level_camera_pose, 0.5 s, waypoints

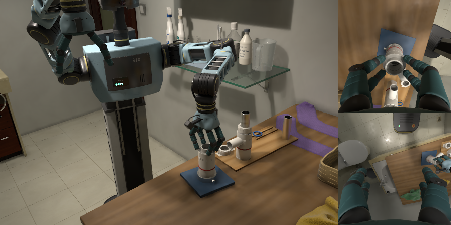R -239 213 774, 0 100 0, 93 0 36, 112, tips 19 -66 131, 19 66 131, -19 66 131, -19 -66 131. L 94 538 843, 0 100 -1, -66 0 75, 36, tips 19 25 131, 19 -27 131, -19 -28 131, -19 27 131. Base. Camera 680, -2 43 90, 100 6 0
R440553444500600500593500536112t500500500i500500500m500500500r500500500 L523634461500600499434500575036t500500500i500500500m500500500r500500500 B500500500

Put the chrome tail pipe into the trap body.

L541612463500600499423500563023t500496499i500508499m500509499r500493499
